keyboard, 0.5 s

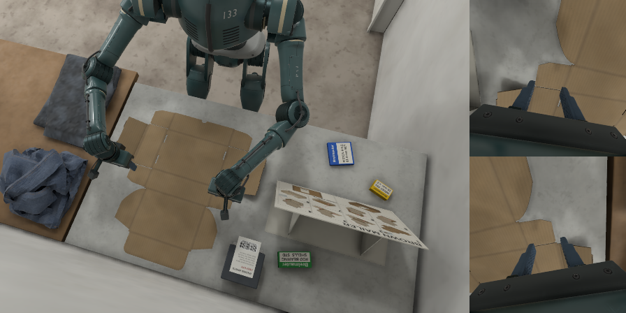R -410 1081 346, 8 100 -1, -95 8 30, 50. L -52 1082 234, -8 100 3, -95 -8 30, 50. Base. Camera 1951, -2 94 33, 100 2 0

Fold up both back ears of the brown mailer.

R> d5 f46 s3 L> d4 f45 s3
